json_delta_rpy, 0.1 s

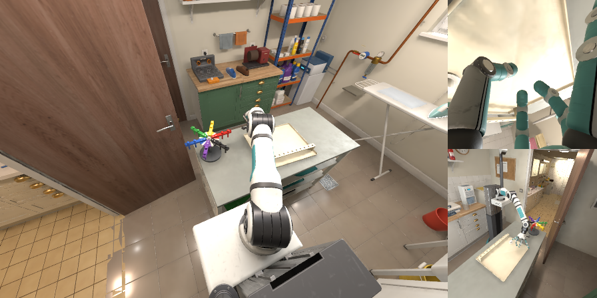R 674 -436 77, -2 -49 -87, -2 -87 49, 34, tips 0 -25 146, 110 -35 132, 15 21 147, -15 20 147, -112 -36 130. Base. Camera 14 155 933, 58 -24 -78, -39 -92 0

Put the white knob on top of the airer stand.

{"arm": {"grip": 0.27, "thumb": {"thumb_x": 0.0, "thumb_y": -7.2, "thumb_z": 2.9}, "index": {"index_x": -1.9, "index_y": 0.0, "index_z": 3.1}, "middle": {"middle_x": 4.0, "middle_y": 6.0, "middle_z": 2.7}, "ring": {"ring_x": -4.1, "ring_y": 6.0, "ring_z": 3.0}, "little": {"little_x": 2.8, "little_y": 1.0, "little_z": 3.1}}}
